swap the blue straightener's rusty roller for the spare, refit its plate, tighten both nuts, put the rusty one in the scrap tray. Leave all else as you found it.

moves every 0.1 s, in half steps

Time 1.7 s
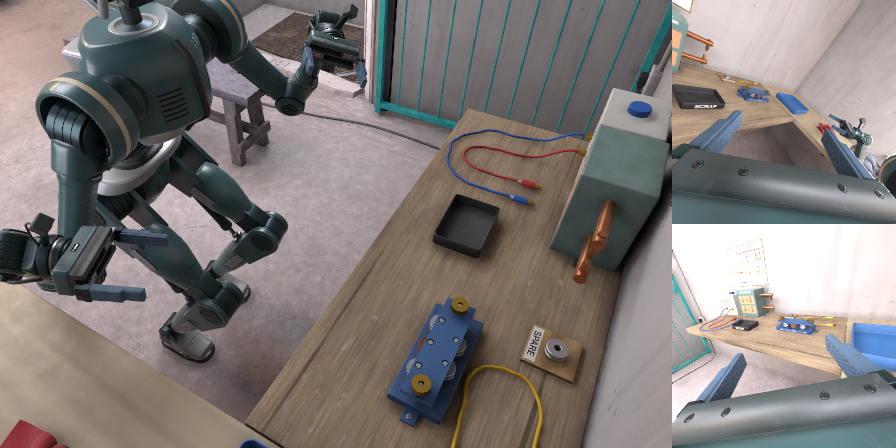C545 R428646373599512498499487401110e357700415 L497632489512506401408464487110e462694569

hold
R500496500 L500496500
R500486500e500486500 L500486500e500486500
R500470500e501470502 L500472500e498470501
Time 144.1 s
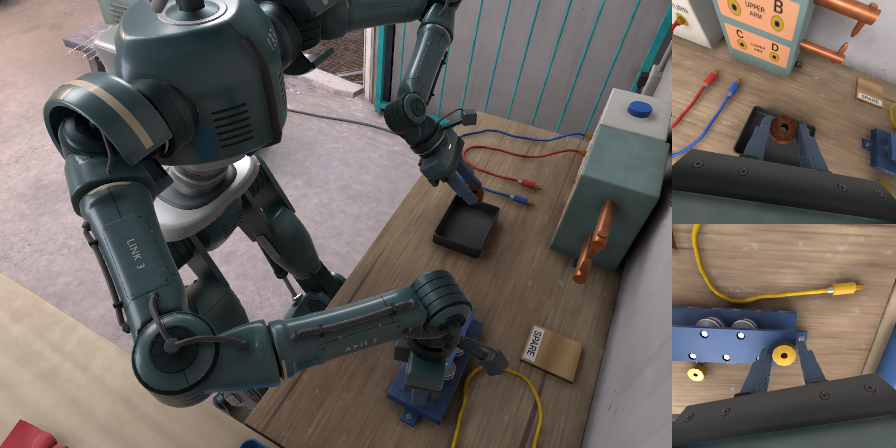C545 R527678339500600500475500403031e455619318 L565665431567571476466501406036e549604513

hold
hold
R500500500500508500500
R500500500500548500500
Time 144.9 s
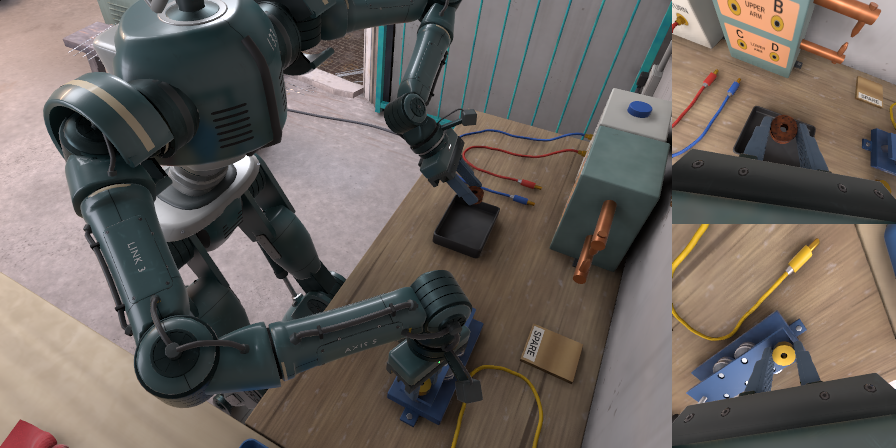C545 R527678339500600500422500438028e455621318 L565665431567571476466501406036e549604513

R500500500500622500500
R500500500500622500500
R500500500500622500500
R500500500499622498500
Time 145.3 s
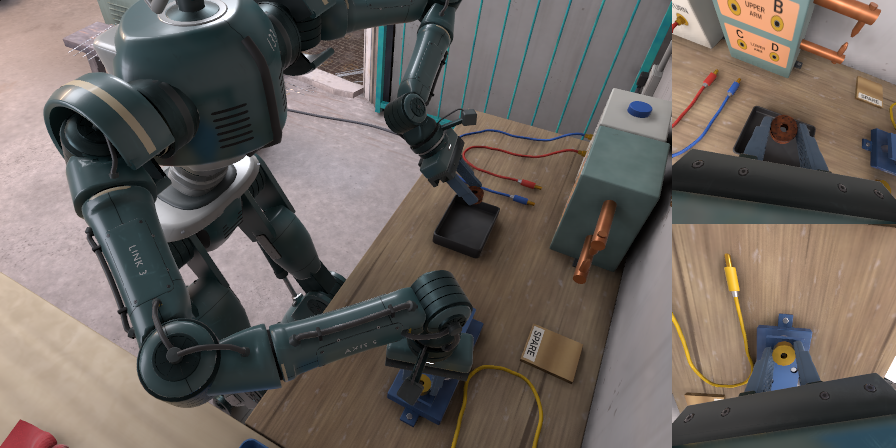C545 R527678339499600500405499531028e455624319 L565665431567571476466501406036e549604513

R500500500499622498500
R500500500499620498500e498510504
R500500500499620498500
R500500500499622498500
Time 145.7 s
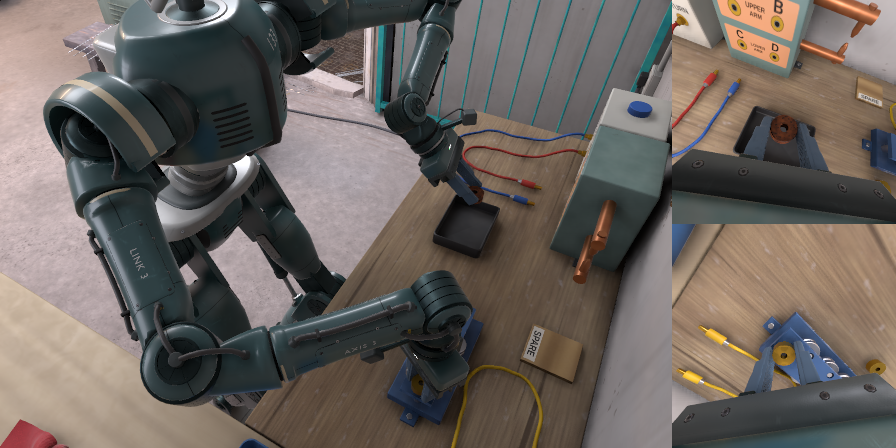C545 R527678339499600500462500593028e455627320 L565665431567570476466501406036e549604513

R500500500499622498500
R500500500499622498500
R500500500499620498500e497516507
R500500500499620498500
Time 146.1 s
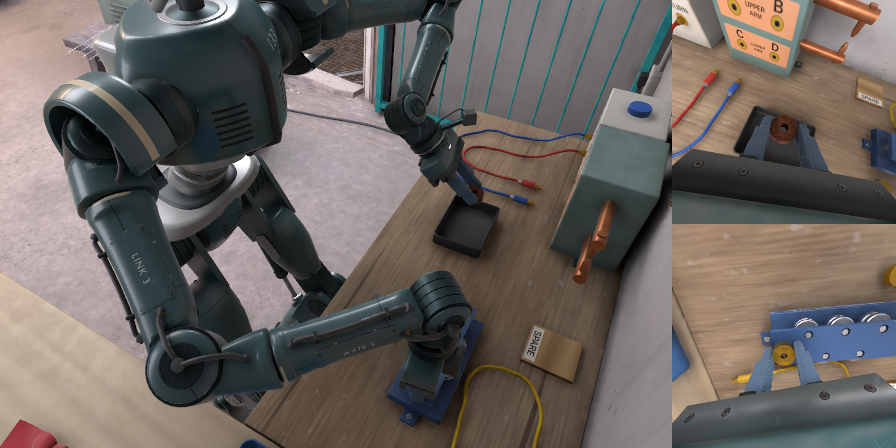C545 R527678339499600500537500593028e455631322 L565665431567571476466501406036e549604513

R498502501500622500500
R498502501500622500500
R498502501500622500500
R498502501500622500500e500518510
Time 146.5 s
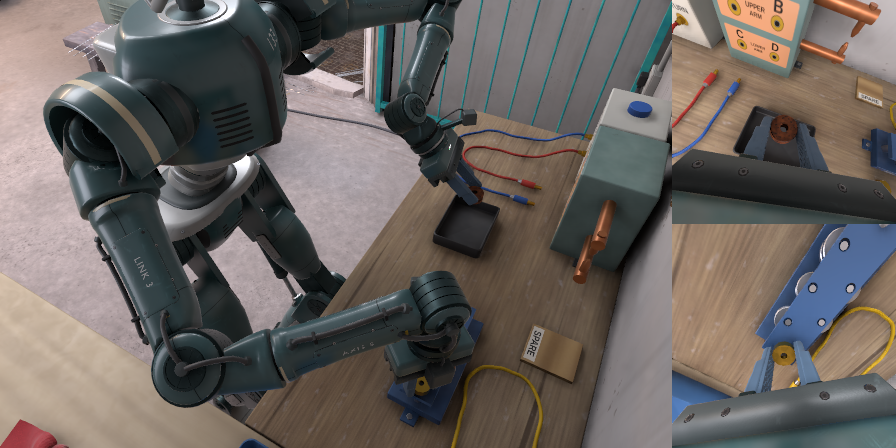C545 R527678339500600500598500520028e455635325 L565665431567571476466501406036e549604513

R498502501500622500500
R498502501500620500500
R498502501500612500500
R498502501500572500500
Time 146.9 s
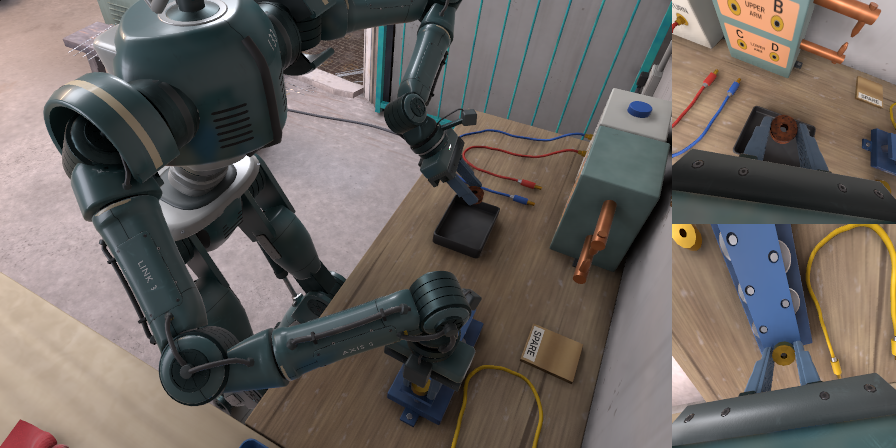C545 R527678339500600500585500448028e455640328 L565665431567571476466501406036e549604513

R498502501500528500500
R498502501500506500500
hold
hold
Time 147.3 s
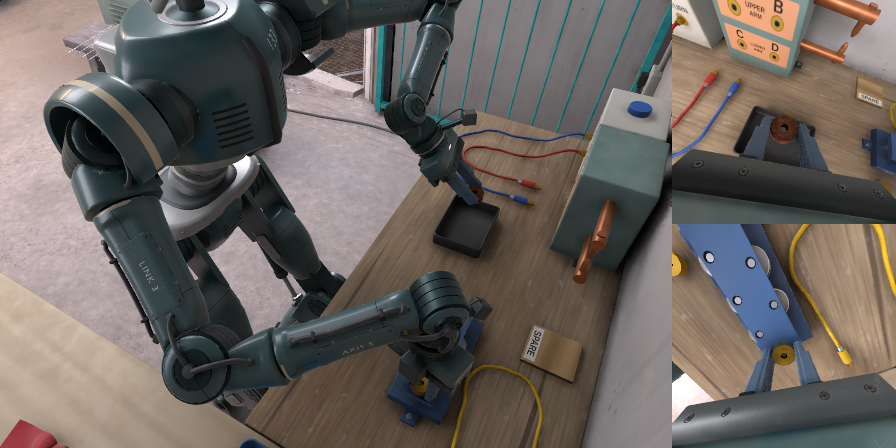C545 R527678339500600500571500430028e455641329 L565665431567571476466501406036e549604513

R498502501500498500510
R498502501500498500508
hold
hold
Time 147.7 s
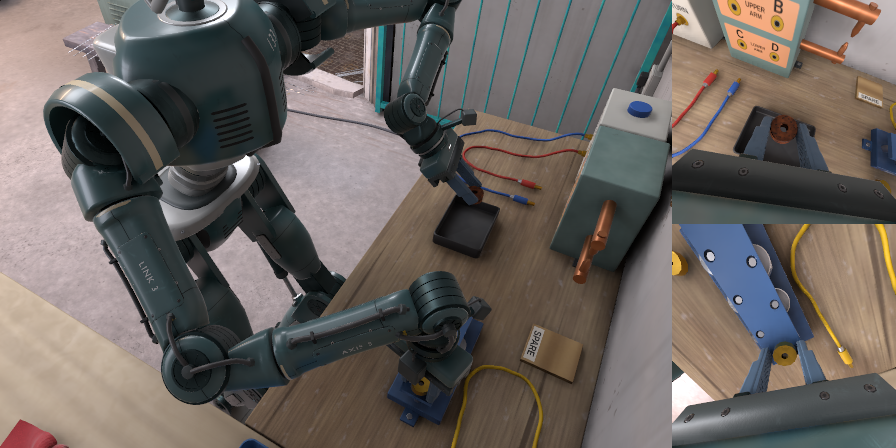C545 R527678339500600500571500430036e455641329 L565665431567571476466501406036e549604513

R500500500500492500500
R500498500500452500500
R502498499500406500500
R501500497500384500500e498472480
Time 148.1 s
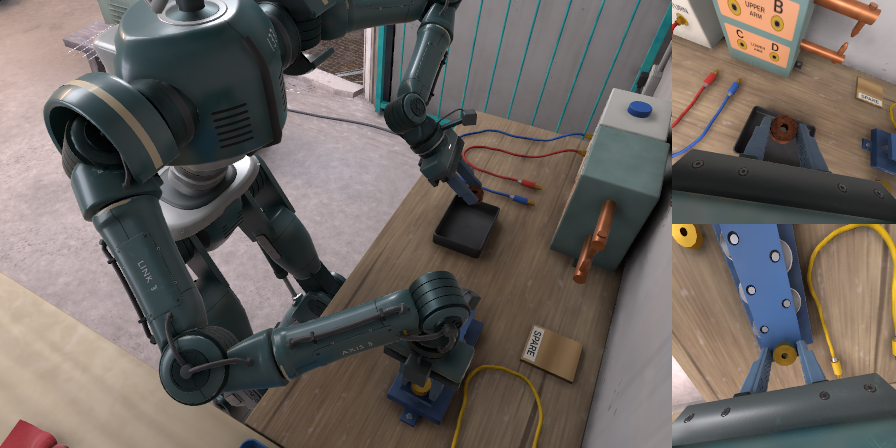C545 R527678339499600500590500457036e455639327 L565665431567571476466501406036e549604513

R500500500500380500500
R500500500500380500500
R501500502500378500500
R499498498500378500500
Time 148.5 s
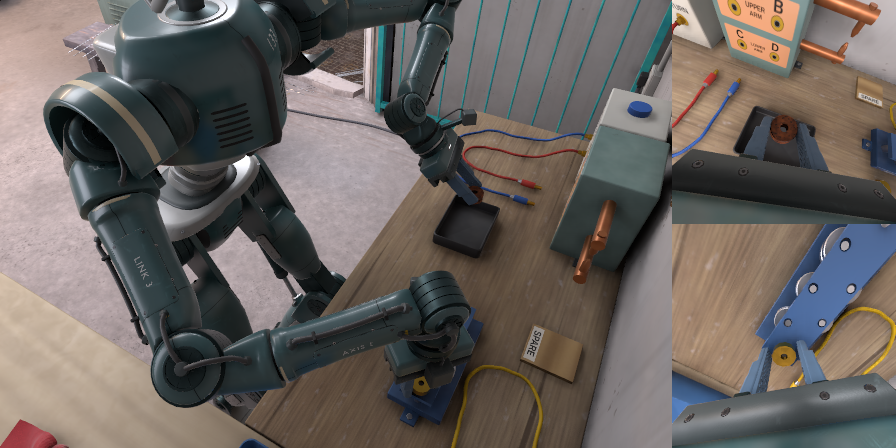C545 R527678339500600500595500531036e455634324 L565665432567571476466501406036e549604513

R499498498500378500500
R500500500500378500500e501476487
R500500500500378500500
R500500500500380500500
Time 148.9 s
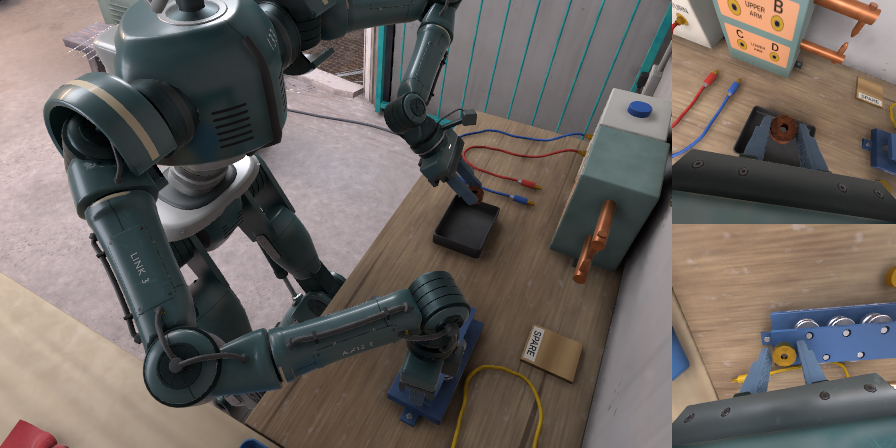C545 R527678339500600500537500593036e454629321 L565665432567571476466501406036e549604513

R501500502500380500500
R501500502500378500500
R500500500498378501500
R499500498498378501500e502478492
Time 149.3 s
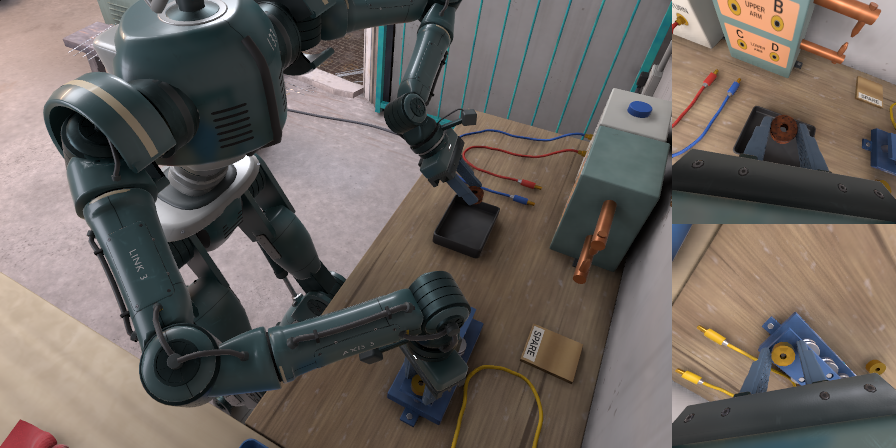C545 R527678339500600500443500582036e454627320 L565665431567571476466501406036e549604513

R500498500500380500500
R500500500500380500500
R500500500500378500500
R500500500500378500500
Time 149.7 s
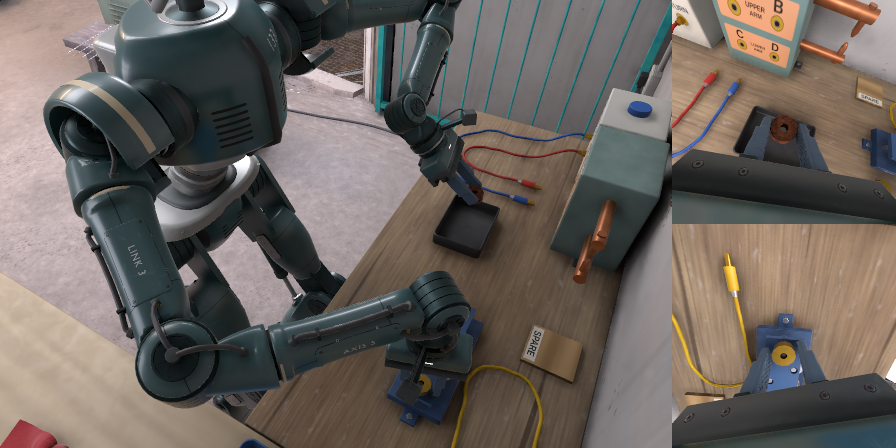C545 R527678339500600500402500521036e455623319 L565665431567571476466501406036e549604513

R500498500500378500500
R500500500498378501500
R500500500498378501500e502482496
R500500500500380500500
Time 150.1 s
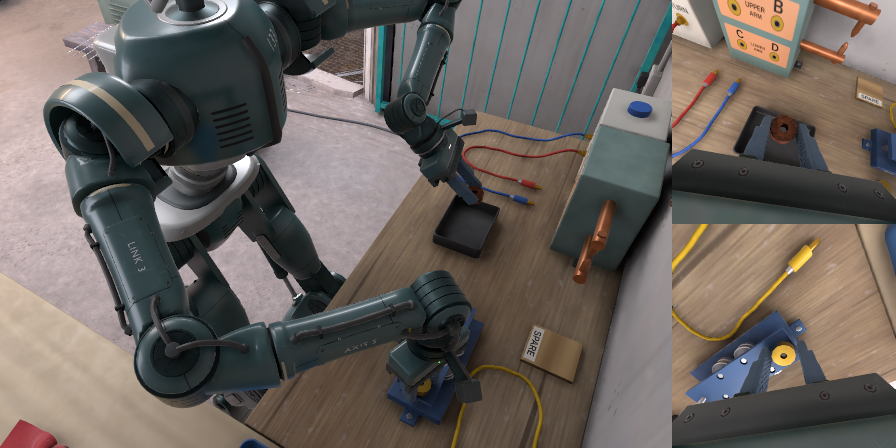C545 R527678339500600499429499430036e455620318 L565665431567571476466501406036e549604513

R500500500500388500500
R500500500500426500500
hold
hold
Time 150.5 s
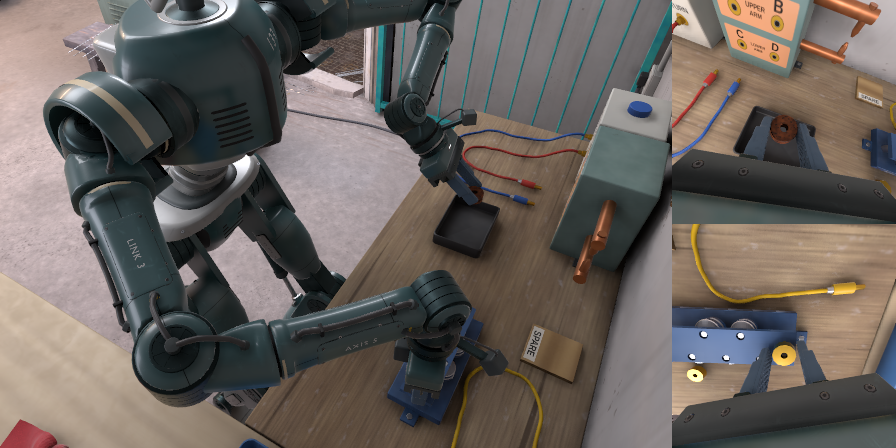C545 R527678339500600500475500403036e455619318 L565665431567571476466501406036e549604513

hold
R500500500500500500464
hold
hold
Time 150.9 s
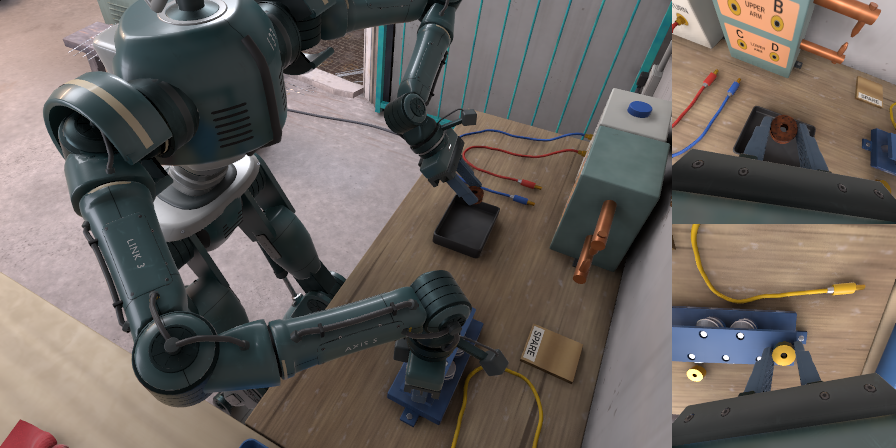C545 R527678339500600500475500403028e455619318 L565665431567571476466501406036e549604513

hold
hold
hold
R500500500500524500500
R500500500500568500500
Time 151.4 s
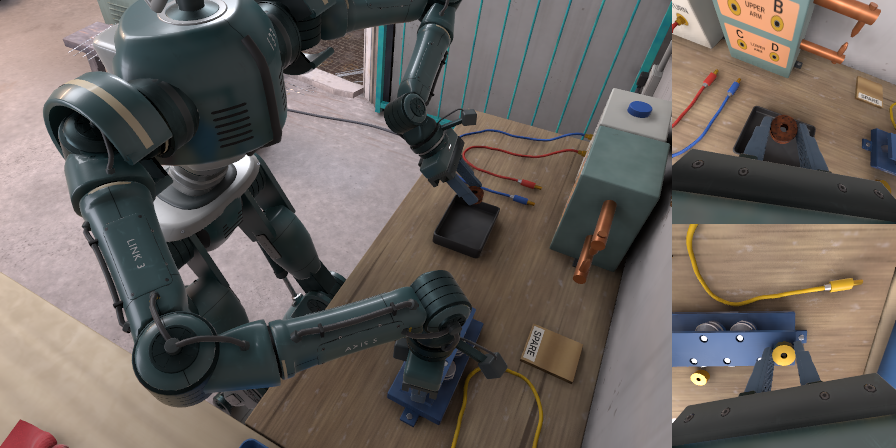C545 R527678339500600500464499407028e455619318 L565665431567571476466501406036e549604513

R500500500500600500500
R500500500502612499500e498506501
R500500500502612499500
R500500500502612499500
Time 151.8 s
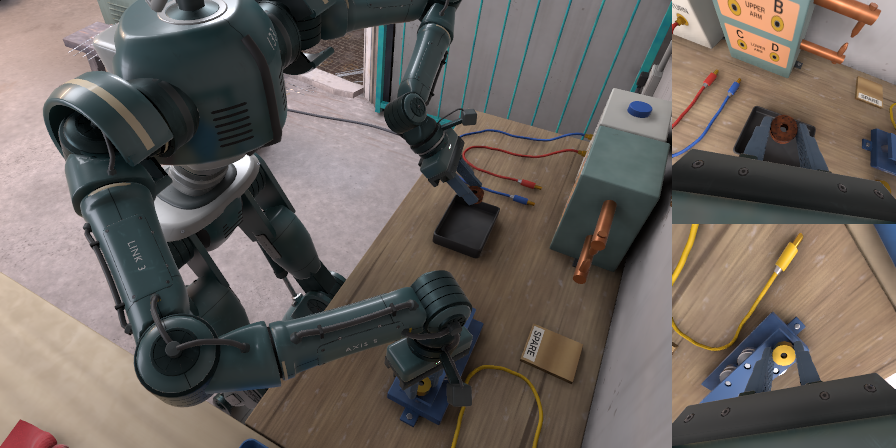C545 R527678339499600500408499460028e455621318 L565665432567571476466501406036e549604513

R500500500502612499500
R500500500500614500500
R500500500499614498500
R500500500499612498500
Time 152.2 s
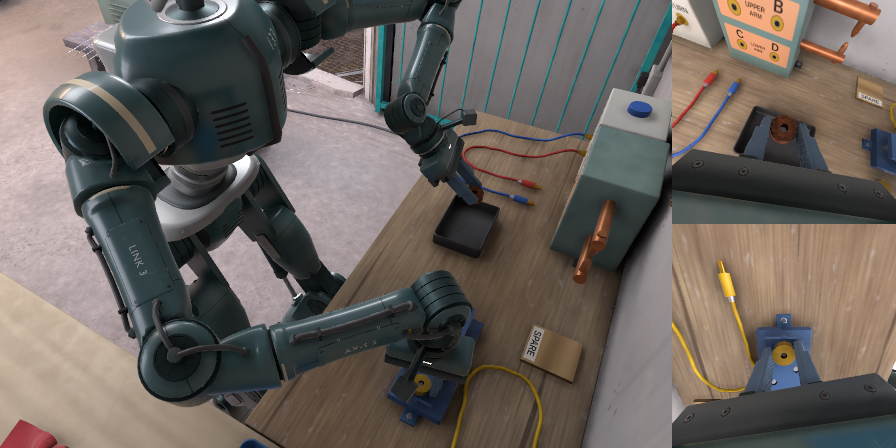C545 R527678339499600500405499530028e455624319 L565665431567571476466501406036e549604513

R500500500499612498500e497510502
R500502500501614497500
R500502500501614497500
R500502500499612498500
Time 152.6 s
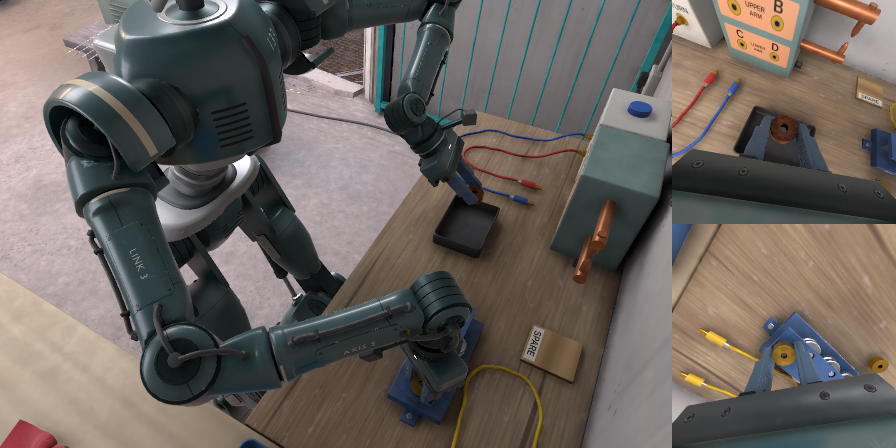C545 R527678339500600500456500590028e455627320 L565665431567571476466501406036e549604513

R500502500500612500500
R498502501500612500500e498512504
R498502501500612500500
R498502501500612500500
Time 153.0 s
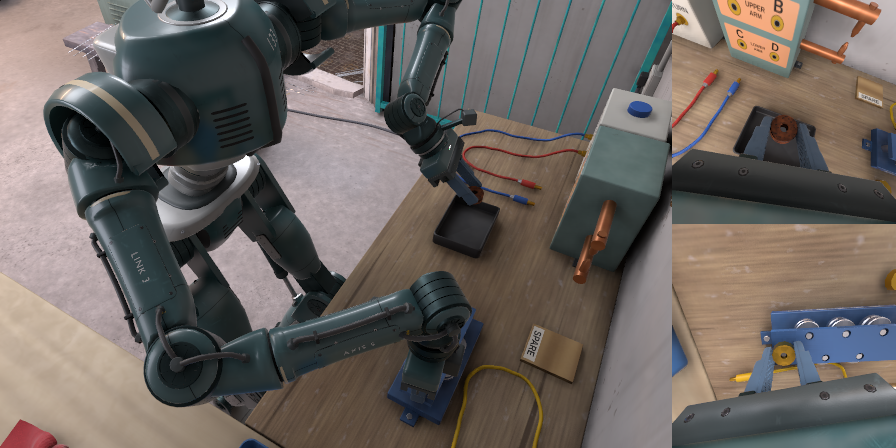C545 R527678339500600500543500590028e454630322 L565665431567571476466501406036e549604513

R498502501500612500500
R498502501500614500500
R498502501500604500500
R498502501500584500500
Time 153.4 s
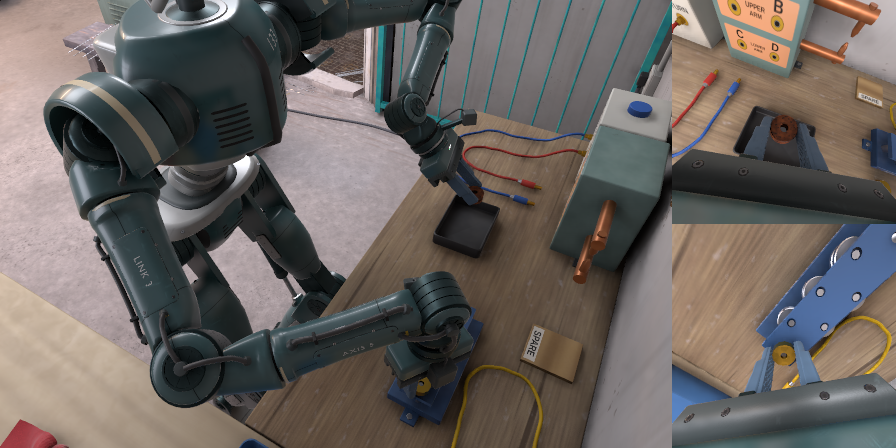C545 R527678339500600500594500535028e454634324 L565665431567571476466501406036e549604513

R498502501500570500500e498508504
R498502501500564500500
R498502501500566500500
R499502498500568500500
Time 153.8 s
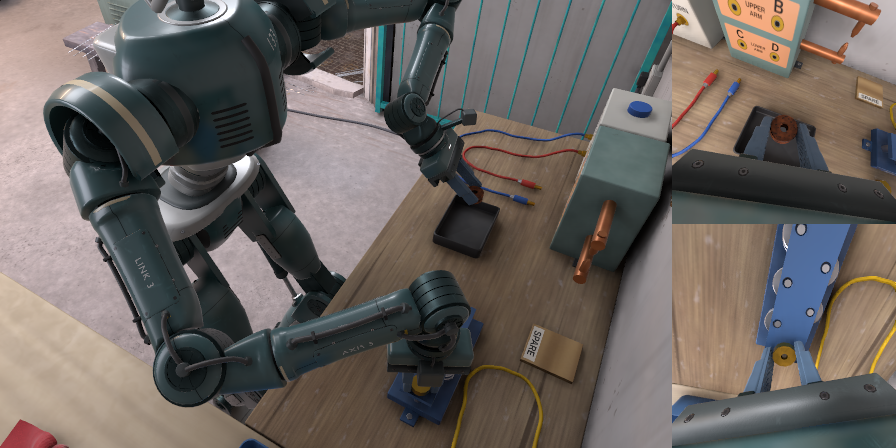C545 R527678339500600500600500490030e455636325 L565665432567571476466501406036e549604513

R499502498500554500500
R499502498500528500500
hold
hold
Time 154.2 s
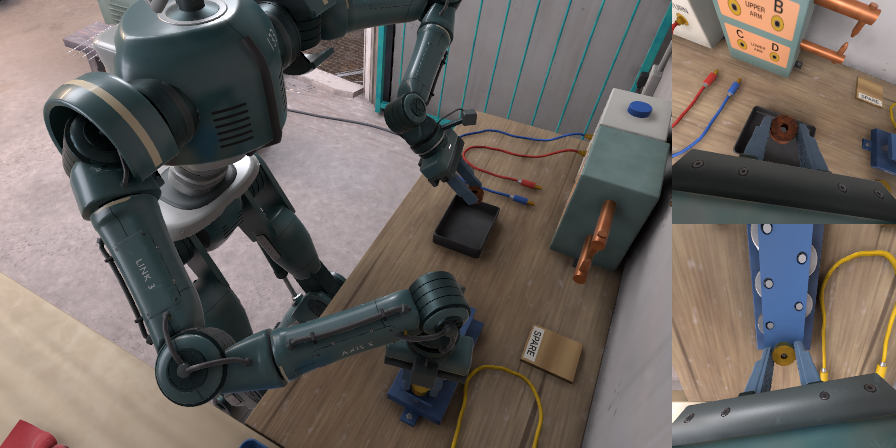C545 R527678339500600500596500472029e455637326 L565665432567571476466501406036e549604513

R497502499500502500515
hold
R500500500500500500500
hold
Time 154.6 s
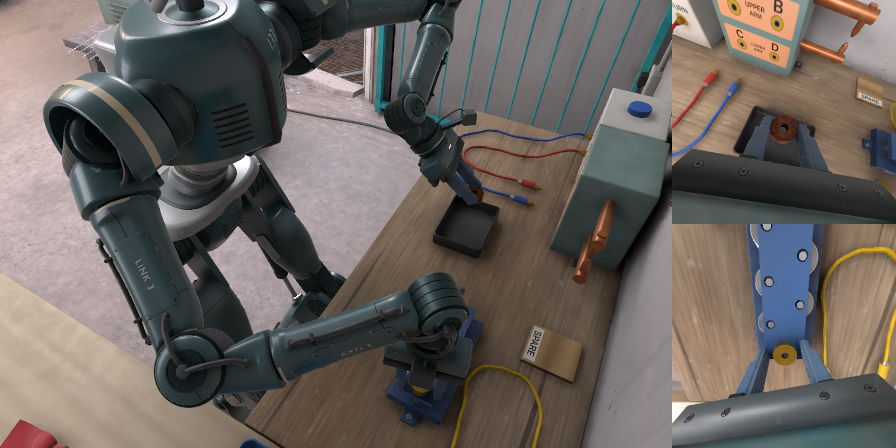C545 R527679338500600500596500471044e454638326 L565665431567571476466501406036e549604513

R501494502500496500500
R501478502500478500500
R501462502500454500500
R501462509500422500500
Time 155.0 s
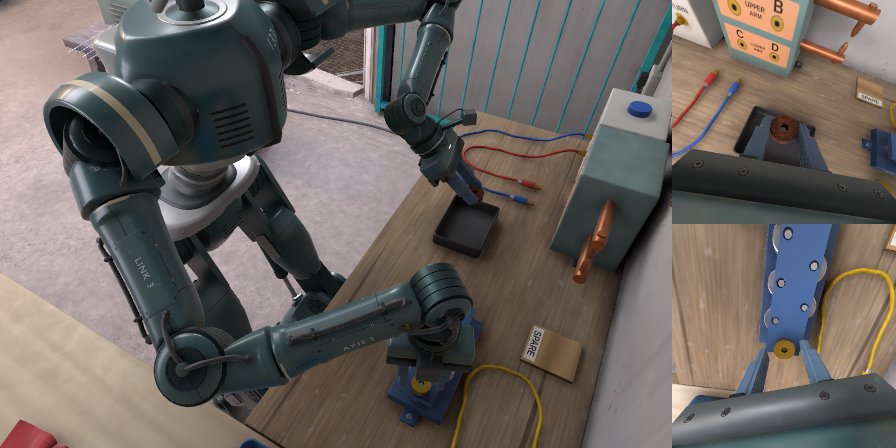C545 R527674339500600500600500494044e455635325 L565665431567571476466501406036e549604513

R499474520500398500500
R498488528500384500500e505476489
R498496533500382500500e506478491
R499500537500382500500
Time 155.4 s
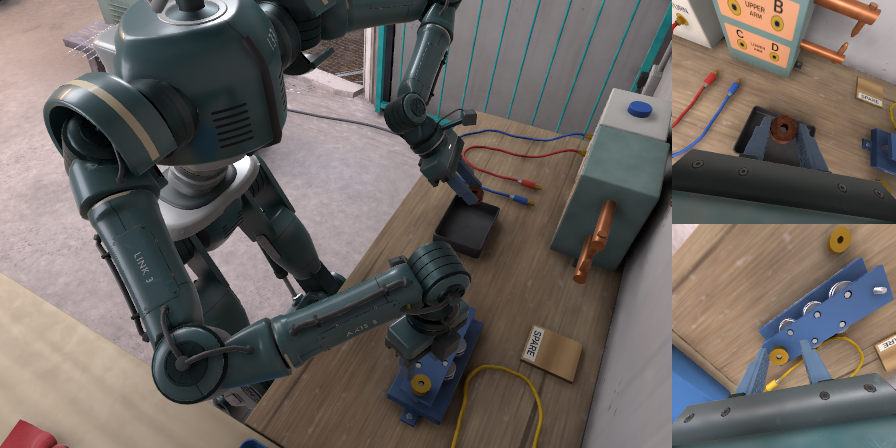C545 R527671345500600500572500569044e456631323 L565665431567571476466501406036e549604513

R500500542500380500500
R497500541500380500500
R497500541500380500500
R498500540500382500500
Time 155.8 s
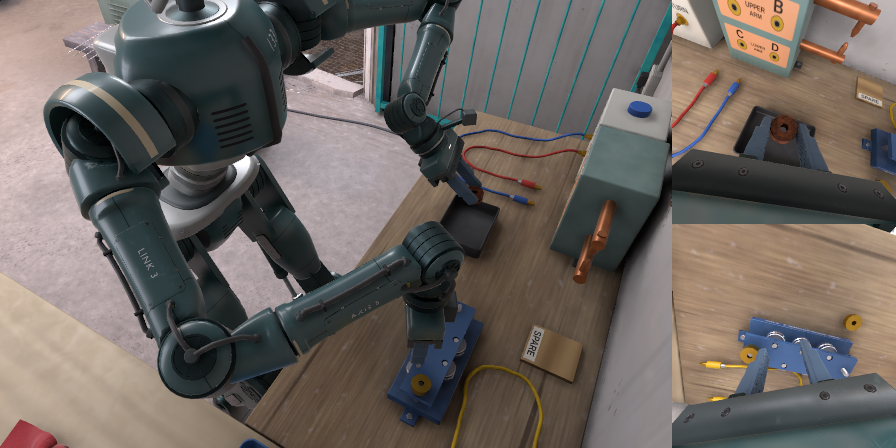C545 R526671352500600500505500600044e458628323 L565665431567571476466501406036e549604513

R500500542500380500500
R498500540500380500500e517482503
R498502540500380500500e518480505
R500504539500382500500
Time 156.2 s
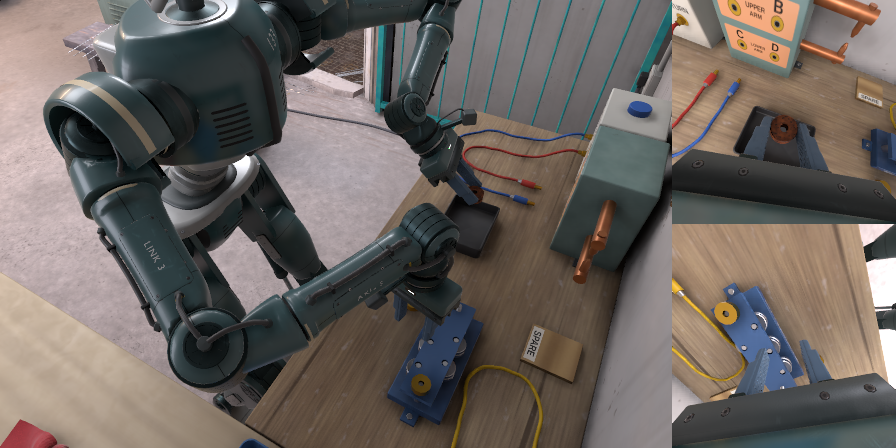C545 R526671361500600500427500568044e461625324 L565665432567570476466501406036e549604513

R500506539500382500500
R503506539500380500500
R505506538500380500500
R505510538500380500500
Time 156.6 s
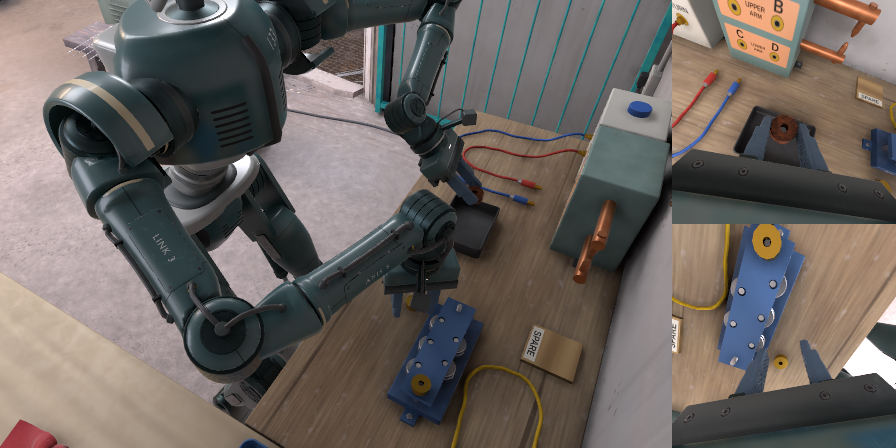C545 R527673369500600500401500490044e465623326 L565665432567571476466501406036e549604513

R506512537500380500500
R506514537500380500500
R507514539500382500500
R508516536500382500500
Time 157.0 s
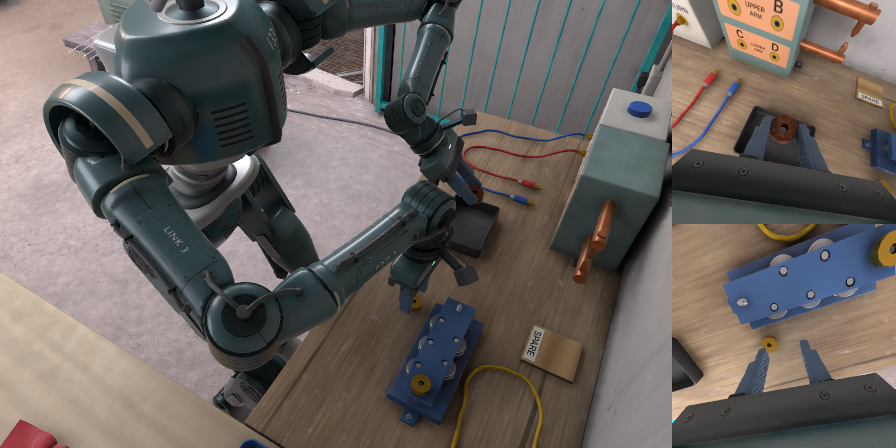C545 R528676377499600500443500418044e470622330 L565665431567571476466501406036e549604513

R509516535502382499500e523486516
R508514533502390499500
R505510528501406497500
R503506518499442498500
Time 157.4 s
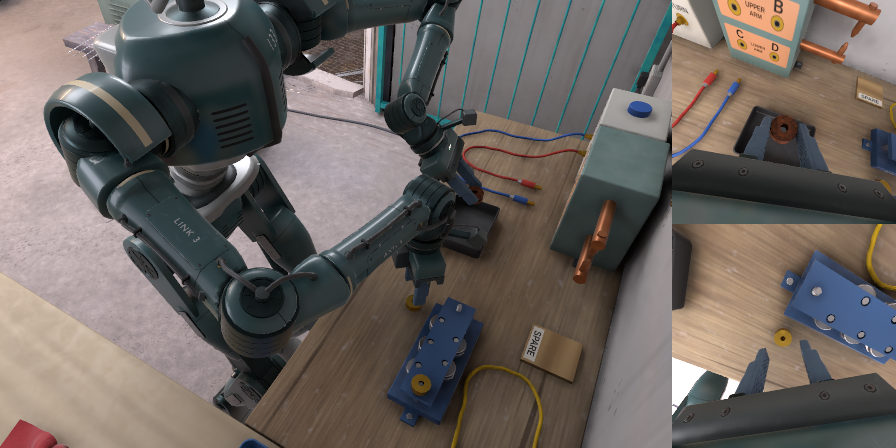C545 R530679384500600500523500403044e474620333 L565665432567571476466501406036e549604513

R502504506500478500500
hold
hold
hold
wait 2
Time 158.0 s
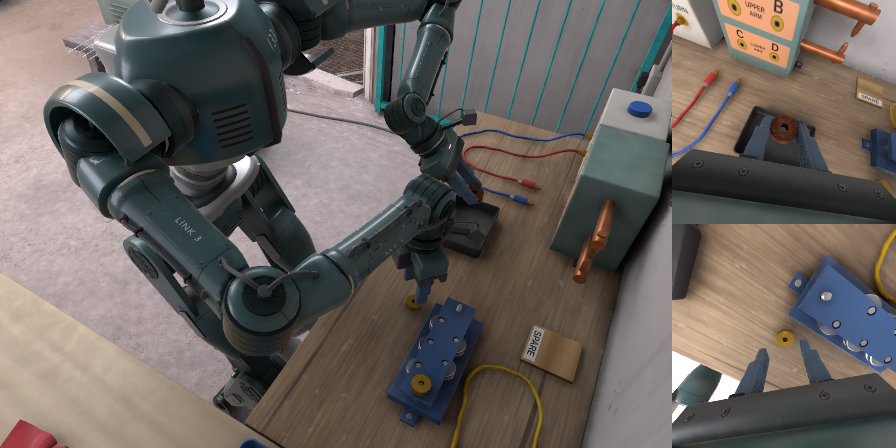C545 R530679385500600500527500404044e475620333 L565665431567571476466501406036e549604513

R499516498500538500500
R501532497500572500500
R502540499500576500500
R502536499500556500500
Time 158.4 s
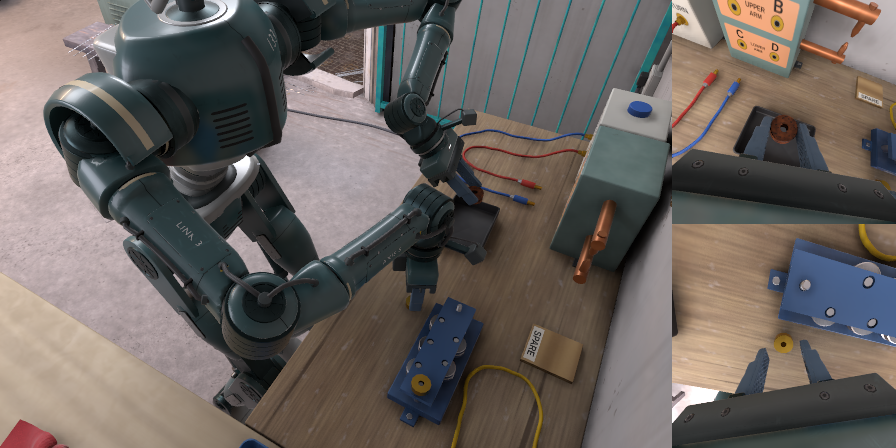C545 R530684384500600500489500401044e474624334 L565665431567571476466501406036e549604513

R502534499500532500500
R502532499
R500520500
hold
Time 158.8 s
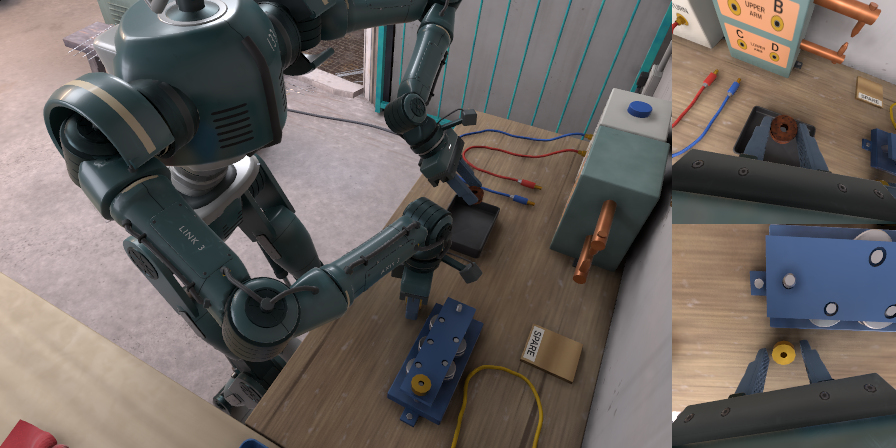C545 R530690384500600500475500403044e473627336 L565665431567571476466501406036e549604513

hold
hold
R500500500500500500460
R500500500500500500460
R500500500500500500460
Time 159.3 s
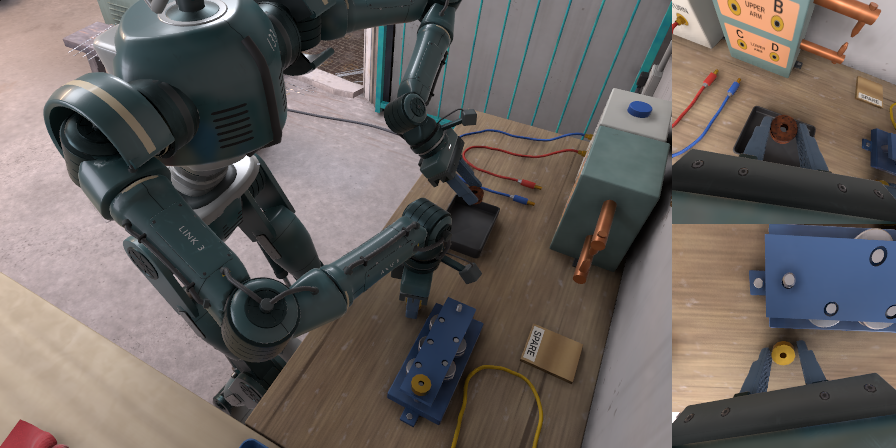C545 R530690384500600500475500403031e473627336 L565665431567571476466501406036e549604513

hold
hold
hold
R500484500
R500458500
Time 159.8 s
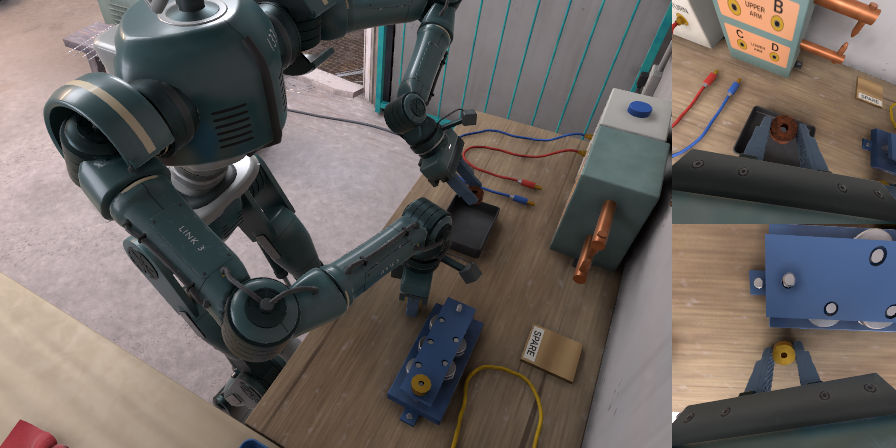C545 R530690384500600500475500403028e473627335 L565665431567571476466501406036e549604513

R505432497
R516414491
R538424478
R565456464
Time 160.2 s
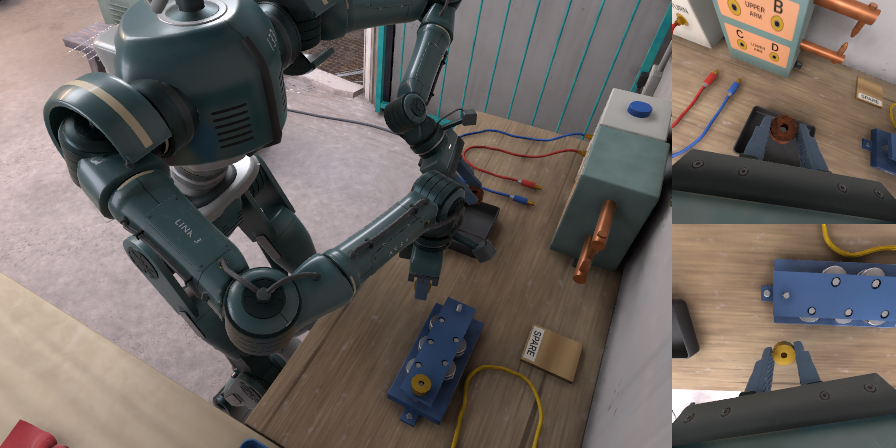C545 R534674382500600500475500403028e476620334 L565665431567570476466501406036e549604513

R573484457
R564498463
R543500475
hold
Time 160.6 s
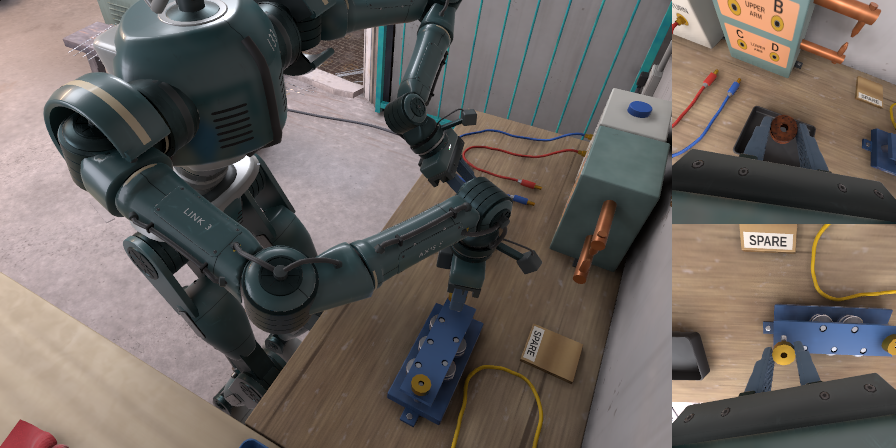C545 R546672375499600500475500403028e481617339 L565665431567571476466501406036e549604513

R505500497
hold
hold
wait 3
R500506500
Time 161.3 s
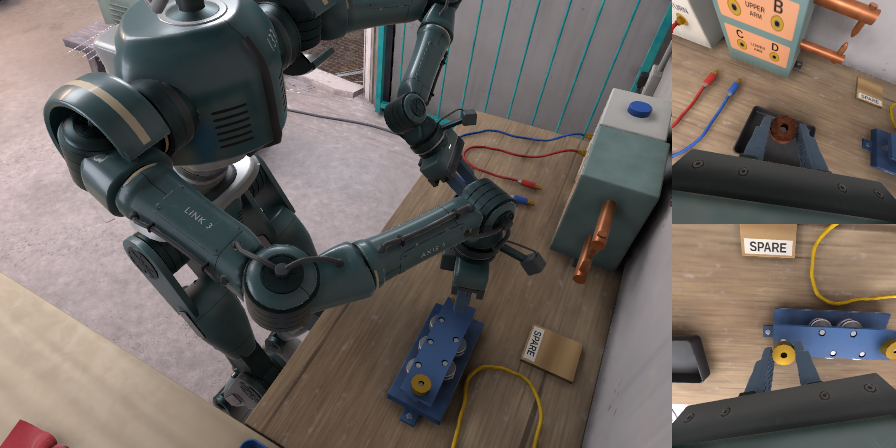C545 R547673374500600500475500403028e481617339 L565665431567571476466501406036e549604513

R500510500
R500512500
R501510502
R501508502
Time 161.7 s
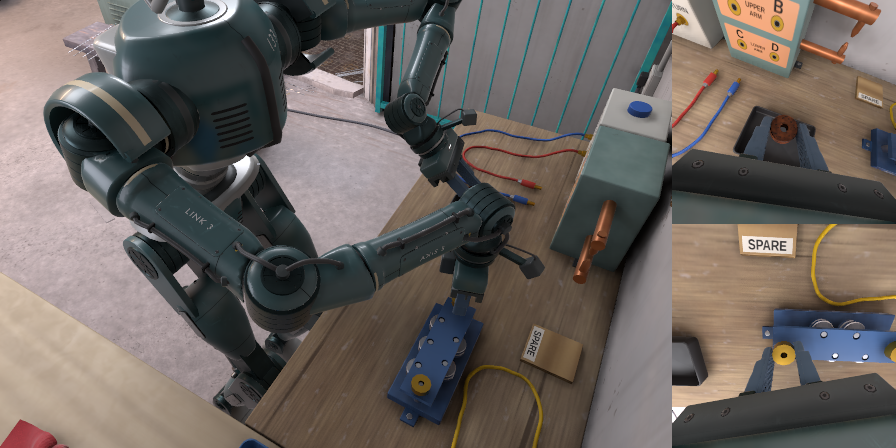C545 R548675374500600500475500403028e481618340 L565665431567571476466501406036e549604513

R501506502
hold
R502502499
R501500497
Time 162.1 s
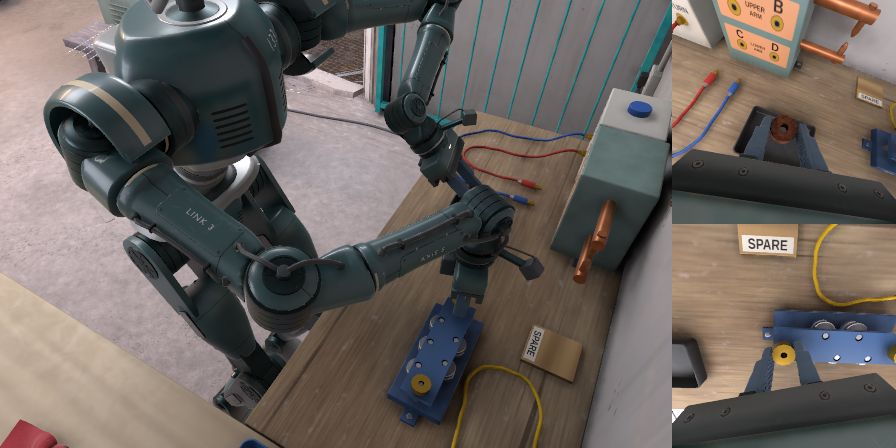C545 R548676374500600500475500403028e481618340 L565665431567571476466501406036e549604513

R498500497
R496500498
R496500501
R497502502
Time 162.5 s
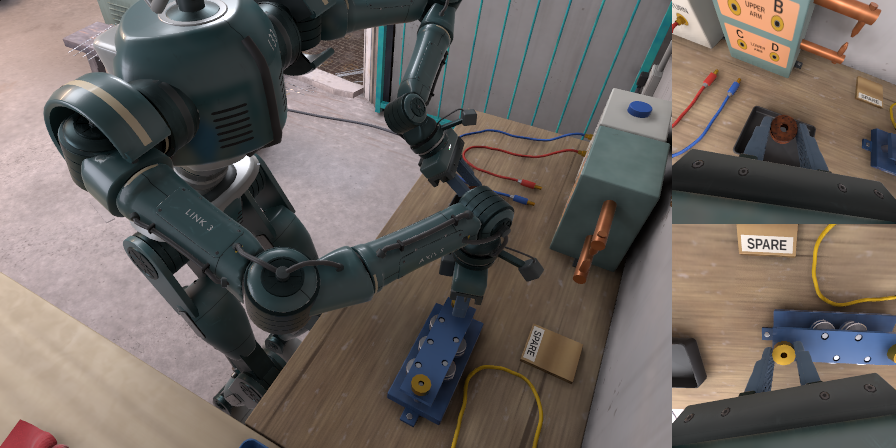C545 R548676374500600500475500403028e480618340 L565665432567571476466501406036e549604513

R499502503
R499504503
R500504500e503494501
hold
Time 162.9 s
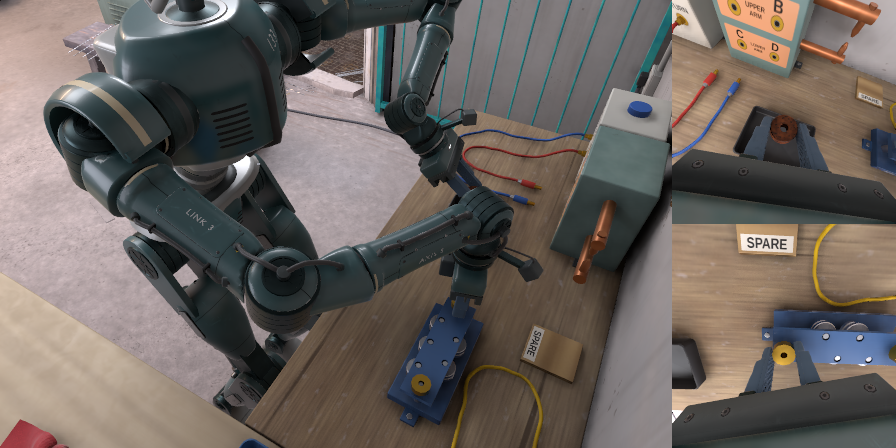C545 R548676374500600500475500403028e481618340 L565665431567571476466501406036e549604513

hold
R500500500
hold
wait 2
R500504500
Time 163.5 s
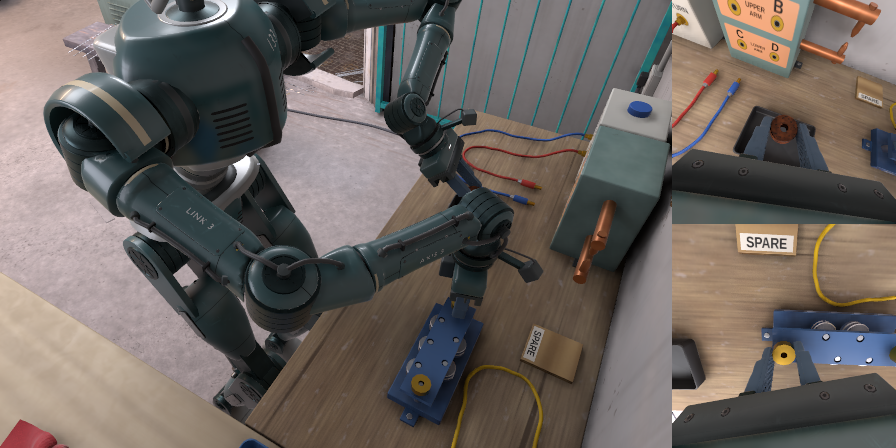C545 R548677374500600500475500403028e481618340 L565665431567571476466501406036e549604513

R500506500500508500500
R500506500500548500500
R500504500500592500500
R500504500500616500500
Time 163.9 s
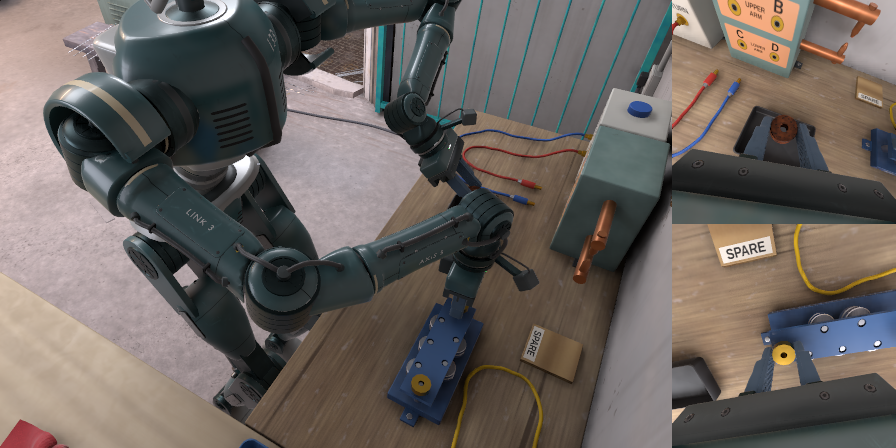C545 R548677374500600500454500411028e481619340 L565665432567570476466501406036e549604513

R500504500500622500500
R500504500500624500500e498512504
R497504499500624500500
R497504499500622500500
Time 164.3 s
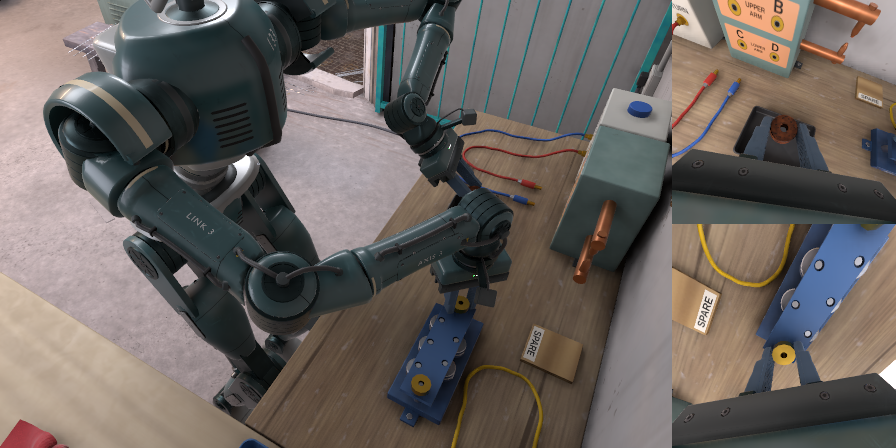C545 R548677374500600500401500488028e480622341 L565665432567570476466501406036e549604513

R497504499500622500500
R497504499500622500500
R497506499500624500500e496516505
R497506499500624500500
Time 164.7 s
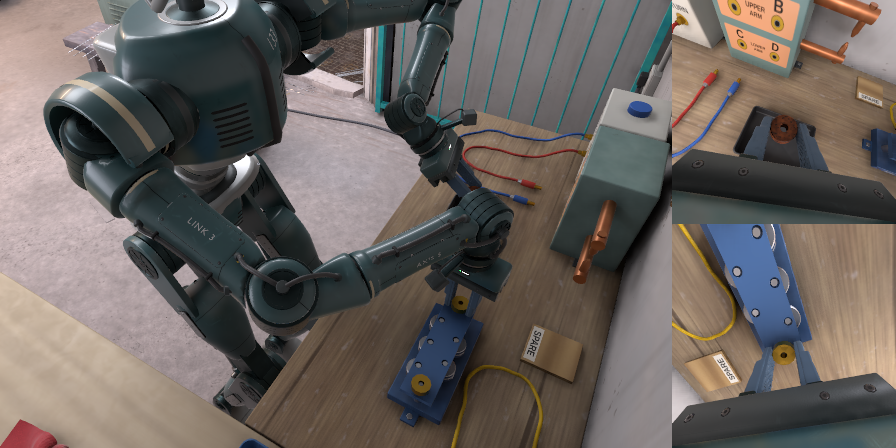C545 R548677374500600500427500568028e480625342 L565665432567571476466501406036e549604513

R497506499500622500500
R497506499500622500500
R497506499500624500500e495520506
R496506501500624500500
